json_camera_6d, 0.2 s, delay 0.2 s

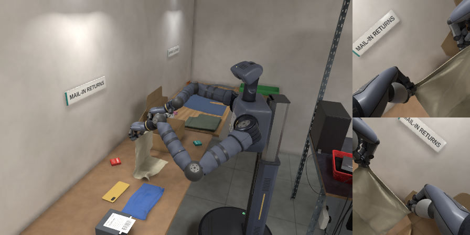R -160 37 1602, -37 83 42, -92 -39 -4, 0, tips 14 50 124, 23 49 125, 2 49 126, -12 46 122, -28 49 110. L -227 112 1432, -33 79 53, 82 51 -25, 0, tips 13 -46 123, 21 -50 126, 2 -47 125, -12 -47 122, -28 -49 109. Base. Camera 1742, 3 -91 -41
{"right": {"position": [-0.160, 0.037, 1.602], "rotation": [-0.133, 0.402, -0.906, -0.919, -0.392, -0.039], "gripper": 0.000, "thumb": [0.014, 0.050, 0.124], "index": [0.023, 0.049, 0.125], "middle": [0.002, 0.049, 0.126], "ring": [-0.012, 0.046, 0.122], "little": [-0.028, 0.049, 0.110]}, "left": {"position": [-0.227, 0.112, 1.432], "rotation": [0.464, -0.352, 0.813, 0.824, 0.509, -0.250], "gripper": 0.000, "thumb": [0.013, -0.046, 0.123], "index": [0.021, -0.050, 0.126], "middle": [0.002, -0.047, 0.125], "ring": [-0.012, -0.047, 0.122], "little": [-0.028, -0.049, 0.109]}, "base": [0.000, 0.000, 0.000]}

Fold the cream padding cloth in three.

{"right": {"position": [-0.160, 0.036, 1.603], "rotation": [-0.133, 0.403, -0.906, -0.919, -0.392, -0.040], "gripper": 0.000, "thumb": [0.019, 0.078, 0.109], "index": [0.018, 0.031, 0.117], "middle": [0.005, 0.038, 0.120], "ring": [-0.012, 0.046, 0.122], "little": [-0.028, 0.050, 0.110]}, "left": {"position": [-0.227, 0.112, 1.432], "rotation": [0.464, -0.352, 0.813, 0.824, 0.509, -0.250], "gripper": 0.000, "thumb": [0.019, -0.073, 0.109], "index": [0.019, -0.032, 0.117], "middle": [0.005, -0.040, 0.120], "ring": [-0.012, -0.047, 0.122], "little": [-0.028, -0.050, 0.109]}, "base": [0.000, 0.000, 0.000]}
